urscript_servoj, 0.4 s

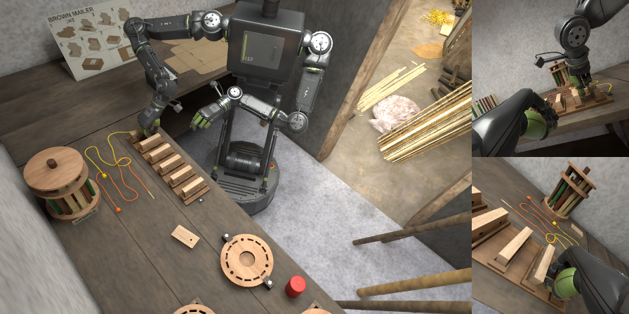R joints 52 78 -78 123 30 -73 95, 407 -382 41, 0 0 -100, 81 -59 0, 0, tips 15 39 124, 16 56 125, 7 43 73, -10 41 65, -22 39 59. L joints 44 1 -98 107 151 73 -86, 338 -217 76, 40 -49 -77, -77 28 -58, 0, tips 16 -41 124, 24 -50 125, 6 -50 125, -10 -41 60, -22 -40 55. Torso joints 455. Base. Camera 1202 59 1001, -63 -6 -77, -20 97 9
servoj([0.9076, 1.3580, -1.3619, 2.1518, 0.5273, -1.2713, 1.6628]) # right
rq_move(255) # right
set_thumb([0.015, 0.039, 0.124]) # right
set_index([0.016, 0.056, 0.125]) # right
set_middle([0.007, 0.043, 0.073]) # right
set_ring([-0.010, 0.041, 0.065]) # right
set_little([-0.022, 0.039, 0.059]) # right
servoj([0.7600, 0.0243, -1.7071, 1.8739, 2.6435, 1.2812, -1.4953]) # left
rq_move(255) # left
set_thumb([0.016, -0.041, 0.124]) # left
set_index([0.024, -0.050, 0.125]) # left
set_middle([0.006, -0.050, 0.125]) # left
set_ring([-0.010, -0.041, 0.060]) # left
set_little([-0.022, -0.040, 0.055]) # left
set_torso([0.455])
set_base([0.000, 0.000, 0.0000])

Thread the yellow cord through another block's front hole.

servoj([0.8873, 1.3840, -1.3589, 2.1579, 0.5081, -1.1888, 1.7030]) # right
rq_move(254) # right
set_thumb([0.015, 0.040, 0.124]) # right
set_index([0.016, 0.055, 0.125]) # right
set_middle([0.007, 0.043, 0.072]) # right
set_ring([-0.010, 0.041, 0.064]) # right
set_little([-0.021, 0.040, 0.059]) # right
set_thumb([0.016, -0.043, 0.122]) # left
set_index([0.023, -0.049, 0.125]) # left
set_middle([0.006, -0.049, 0.124]) # left
set_little([-0.021, -0.040, 0.055]) # left
set_base([0.000, 0.000, 0.0001])
